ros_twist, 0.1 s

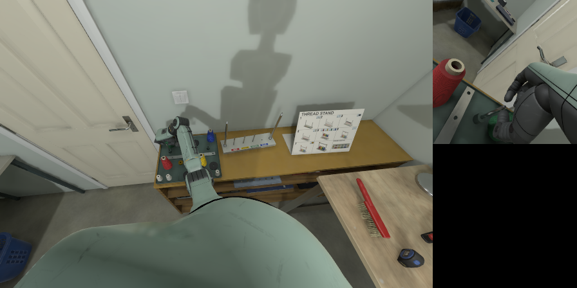R 479 563 94, 12 16 -98, -38 92 10, 10, tips 22 36 129, 24 76 131, 8 52 89, -13 49 80. Base. Head 24 54. Camera 97 30 865, 54 24 -81, 41 -91 0

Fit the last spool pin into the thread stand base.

twist: {linear: {x: -0.002, y: 0.001, z: -0.046}, angular: {x: 0.00, y: 0.00, z: 0.00}}
gripper: {position: 0.007}
thumb: {thumb_x: 0.000, thumb_y: 0.000, thumb_z: 0.000}
index: {index_x: 0.002, index_y: -0.011, index_z: 0.000}
middle: {middle_x: 0.000, middle_y: 0.000, middle_z: 0.000}
ring: {ring_x: 0.000, ring_y: 0.000, ring_z: 0.000}
cmd_vel: {linear: {x: 0.000, y: 0.000}, angular: {z: 0.00}}
head: {pan: 0.00, tilt: 0.00}
